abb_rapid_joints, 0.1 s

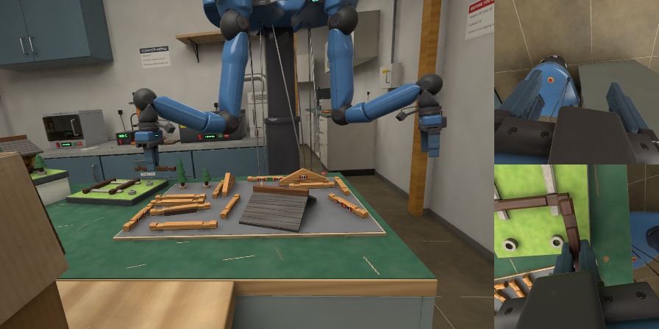R joints 61 6 110 0 -113 47, 267 -552 77, 2 -4 -100, -95 31 -3, 13. L joints 35 -5 118 0 -108 27, 352 405 57, 7 5 -100, 88 -47 4, 94. Torso joints 789. Base. Camera 1175 -316 271, -97 9 -23, 11 99 -7
T_ROB_R: MoveAbsJ [61.0,5.5,110.1,0.0,-113.0,47.0], vmax, fine, tool0;
T_ROB_R: g_MoveTo 12.8;
T_ROB_L: MoveAbsJ [35.0,-4.9,118.0,0.0,-108.2,27.1], vmax, fine, tool0;
T_ROB_L: g_MoveTo 94.0;
Set_torso [789.4];
Set_base [0.0,0.0,0.0];

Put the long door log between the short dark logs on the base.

T_ROB_R: MoveAbsJ [65.1,12.6,101.2,-0.1,-112.7,44.8], vmax, fine, tool0;
T_ROB_R: g_MoveTo 0.0;
T_ROB_L: MoveAbsJ [34.9,-5.0,118.1,0.0,-108.2,27.2], vmax, fine, tool0;
Set_base [0.1,-0.1,0.0];
